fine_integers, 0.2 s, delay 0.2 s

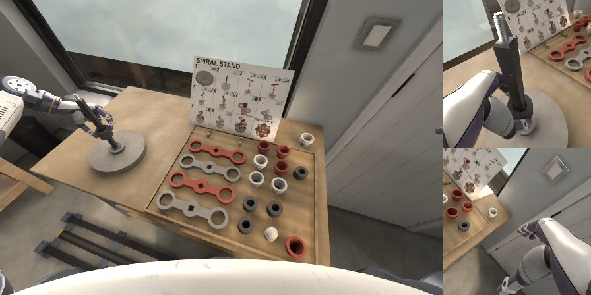R 304 -450 349, 0 0 -100, 100 0 0, 96, tips 15 -12 123, 21 106 124, 4 106 125, -13 107 122, -28 104 102. L 560 440 140, -30 -36 -88, -78 62 1, 40, tips 16 -19 124, 25 -73 125, 6 -73 125, -10 -42 56, -22 -41 51. Base. Head 0 52. Camera 125 0 593, 62 0 -79, 0 -100 0
30390,-44982,34926,-22214,-22213,0,9600,1492,-1202,12307,2112,10564,12424,394,10632,12533,-1255,10668,12163,-2809,10437,10222,56023,43991,14007,11709,-24116,2755,3962,1556,-1870,12431,2473,-7325,12535,574,-7339,12499,-986,-4210,5593,-2178,-4142,5080,0,0,0,5,9076

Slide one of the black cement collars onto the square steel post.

30397,-45007,34887,-22216,-22211,8,9600,1492,-1200,12307,2112,10562,12425,393,10631,12533,-1256,10666,12164,-2809,10436,10223,56036,43922,7916,11720,-24135,2750,2499,1830,-5385,11311,2169,-5409,12044,584,-5515,11889,-1036,-4162,5652,-2122,-4096,5112,10,11,0,3,9076
